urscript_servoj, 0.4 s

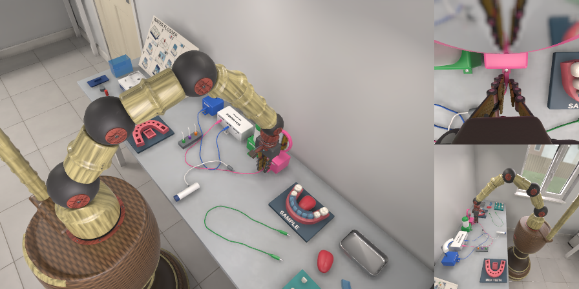R joints 24 39 25 79 2 34 -15, 641 -263 47, 6 -1 -100, -19 -98 -1, 11. Torso joints 262. Base. Camera -62 -552 1066, 51 39 -77, 63 -78 2
servoj([0.4157, 0.6802, 0.4296, 1.3773, 0.0362, 0.5934, -0.2585])
rq_move(234)
set_torso([0.262])
set_base([0.000, 0.000, 0.0000])

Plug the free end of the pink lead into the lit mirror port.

servoj([0.4080, 0.7187, 0.4085, 1.3205, 0.0389, 0.6007, -0.2512])
rq_move(254)
set_base([0.000, 0.000, -0.0003])
